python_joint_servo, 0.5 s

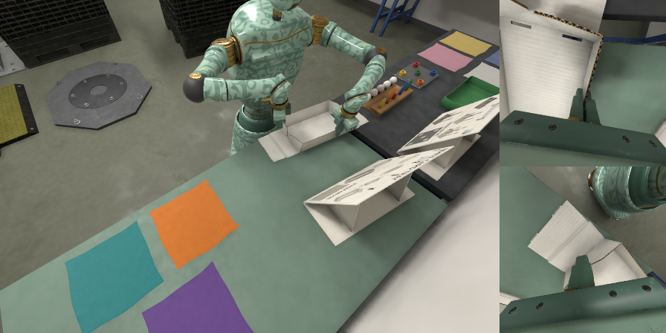R joints 116 44 -101 125 123 -87 45, 428 -127 101, 1 17 -99, -87 49 8, 0. L joints 97 29 -89 92 122 -109 8, 537 124 39, -5 0 -100, 100 1 -5, 2. Torso joints 215. Base. Camera 1005 -571 818, -51 26 -82, 45 89 0
right.servo_j([2.032, 0.770, -1.768, 2.181, 2.139, -1.518, 0.782])
right.gripper.move(0.000)
left.servo_j([1.702, 0.506, -1.555, 1.604, 2.126, -1.894, 0.142])
left.gripper.move(0.002)
torso.move(0.215)
base.move(0.000, 0.000, 0.000)

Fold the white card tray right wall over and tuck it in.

right.servo_j([2.046, 0.951, -1.806, 2.284, 2.099, -1.448, 1.018])
left.servo_j([1.700, 0.441, -1.556, 1.597, 2.128, -1.902, 0.119])
left.gripper.move(0.000)
